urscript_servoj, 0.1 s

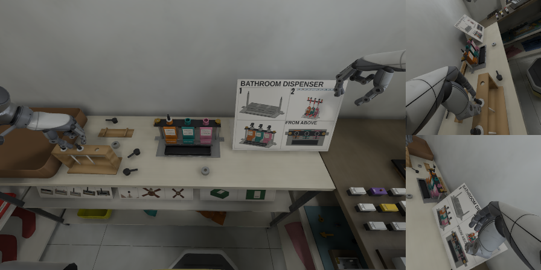R joints 103 104 -104 123 105 -42 -1, 550 -414 327, 0 0 -100, 82 57 0, 36, tips 14 24 134, 26 77 136, 7 77 135, -11 43 71. L joints 55 99 -76 113 127 -37 -57, 494 457 148, 0 0 -100, -49 87 0, 12, tips 15 -31 134, 16 -71 136, 7 -47 80, -11 -43 71. Torso joints 784. Base. Head 1 51. Camera 131 2 653, 63 1 -78, 2 -100 0
servoj([1.7959, 1.8131, -1.8142, 2.1402, 1.8278, -0.7298, -0.0116]) # right
rq_move(165) # right
set_thumb([0.014, 0.024, 0.134]) # right
set_index([0.026, 0.077, 0.136]) # right
set_middle([0.007, 0.077, 0.135]) # right
set_ring([-0.011, 0.043, 0.071]) # right
servoj([0.9581, 1.7305, -1.3259, 1.9676, 2.2234, -0.6544, -0.9953]) # left
rq_move(225) # left
set_thumb([0.015, -0.031, 0.134]) # left
set_index([0.016, -0.071, 0.136]) # left
set_middle([0.007, -0.047, 0.080]) # left
set_ring([-0.011, -0.043, 0.071]) # left
set_torso([0.784])
set_base([0.000, 0.000, 0.0000])
set_head([0.0189, 0.8849])

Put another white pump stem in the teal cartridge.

set_thumb([0.014, 0.025, 0.134]) # right
set_middle([0.007, 0.076, 0.135]) # right
servoj([0.9412, 1.7153, -1.3312, 1.9598, 2.2146, -0.6345, -1.0046]) # left
set_thumb([0.015, -0.030, 0.134]) # left
set_base([0.000, 0.000, -0.0003])
